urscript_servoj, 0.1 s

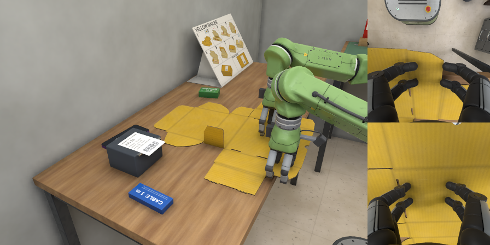R joints -19 1 38 63 135 127 65, 499 -50 16, 1 0 -100, 1 100 0, 70, tips 18 -43 145, 18 42 145, -18 43 145, -18 -44 145. L joints -6 -14 31 92 130 138 44, 419 156 9, 0 -3 -100, 0 100 -3, 44, tips 18 32 132, 18 -28 131, -18 -28 131, -18 31 132. Torso joints 687. Base. Camera 322 804 512, 46 -75 -48, -87 -50 -5
servoj([-0.3351, 0.0168, 0.6686, 1.0977, 2.3538, 2.2173, 1.1292]) # right
rq_move(114) # right
set_thumb([0.018, -0.043, 0.145]) # right
set_index([0.018, 0.042, 0.145]) # right
set_middle([-0.018, 0.043, 0.145]) # right
set_ring([-0.018, -0.044, 0.145]) # right
servoj([-0.0990, -0.2509, 0.5370, 1.6007, 2.2624, 2.4060, 0.7632]) # left
rq_move(166) # left
set_thumb([0.018, 0.032, 0.132]) # left
set_index([0.018, -0.028, 0.131]) # left
set_middle([-0.018, -0.028, 0.131]) # left
set_ring([-0.018, 0.031, 0.132]) # left
set_torso([0.687])
set_base([0.000, 0.000, 0.0000])

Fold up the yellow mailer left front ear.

servoj([-0.3345, 0.0264, 0.6381, 1.0869, 2.3775, 2.1807, 1.1490]) # right
rq_move(93) # right
set_thumb([0.018, -0.044, 0.145]) # right
set_index([0.018, 0.053, 0.146]) # right
set_middle([-0.018, 0.042, 0.144]) # right
set_ring([-0.018, -0.041, 0.147]) # right
servoj([-0.1870, -0.2570, 0.6052, 1.5683, 2.0979, 2.4961, 0.7512]) # left
rq_move(196) # left
set_thumb([0.018, 0.025, 0.129]) # left
set_ring([-0.018, 0.025, 0.130]) # left
set_torso([0.686])
set_base([0.000, 0.000, -0.0004])
